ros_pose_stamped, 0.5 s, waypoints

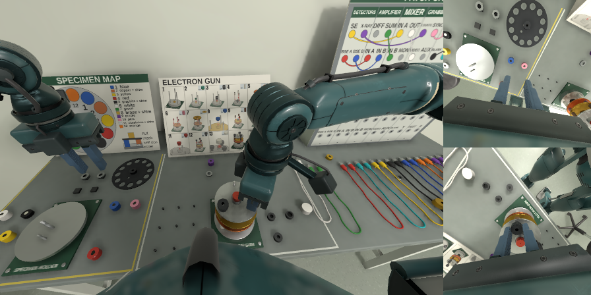R 278 -92 154, 0 0 -100, -88 48 0, 24. L 374 271 190, 0 0 -100, 16 -99 0, 29. Base. Camera 112 -7 464, 73 -6 -68, -9 -100 0
right_pose: {position: {x: 0.2785, y: -0.0919, z: 0.1543}, orientation: {x: -0.511, y: 0.859, z: -0.001, w: 0.000}}
right_gripper: {position: 0.0240}
left_pose: {position: {x: 0.3742, y: 0.2705, z: 0.1900}, orientation: {x: 0.997, y: 0.079, z: -0.002, w: 0.000}}
left_gripper: {position: 0.0295}
base: {forward: 0.0000, left: 0.0000, turn_left: 0.000}

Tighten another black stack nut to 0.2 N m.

right_pose: {position: {x: 0.2774, y: -0.0917, z: 0.1532}, orientation: {x: 0.025, y: 1.000, z: -0.001, w: 0.002}}
right_gripper: {position: 0.0000}
left_pose: {position: {x: 0.3741, y: 0.2705, z: 0.1902}, orientation: {x: 0.997, y: 0.079, z: -0.002, w: 0.000}}
